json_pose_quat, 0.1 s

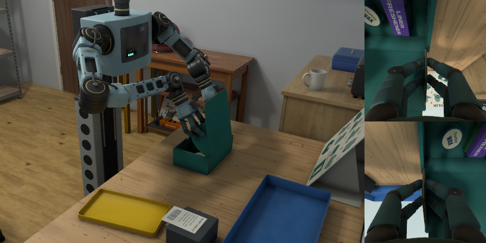R 504 -141 163, 57 0 -82, 0 100 0, 0, tips 19 -9 130, 19 5 130, -19 6 131, -19 -7 130. L 502 72 163, 57 2 -82, -3 100 0, 0, tips 18 7 131, 19 -6 131, -19 -6 131, -19 7 131. Base. Camera 1059 -1290 798, -44 80 -42, 87 49 3
{"right": {"position": [0.504, -0.141, 0.163], "rotation": [0.300, 0.001, 0.954, -0.001], "gripper": 0.000, "thumb": [0.019, -0.009, 0.130], "index": [0.019, 0.005, 0.130], "middle": [-0.019, 0.006, 0.131], "ring": [-0.019, -0.007, 0.130]}, "left": {"position": [0.502, 0.072, 0.163], "rotation": [0.300, -0.015, 0.954, 0.003], "gripper": 0.000, "thumb": [0.018, 0.007, 0.131], "index": [0.019, -0.006, 0.131], "middle": [-0.019, -0.006, 0.131], "ring": [-0.019, 0.007, 0.131]}, "base": [0.000, 0.000, 0.000]}

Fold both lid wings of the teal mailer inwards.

{"right": {"position": [0.479, -0.140, 0.140], "rotation": [0.436, 0.035, 0.899, 0.005], "thumb": [0.019, 0.001, 0.126], "index": [0.019, -0.008, 0.124], "middle": [-0.019, -0.009, 0.122], "ring": [-0.019, 0.006, 0.124]}, "left": {"position": [0.478, 0.070, 0.141], "rotation": [0.437, -0.046, 0.898, 0.005], "thumb": [0.019, -0.004, 0.126], "index": [0.019, 0.011, 0.122], "middle": [-0.019, 0.011, 0.122], "ring": [-0.019, -0.007, 0.123]}}
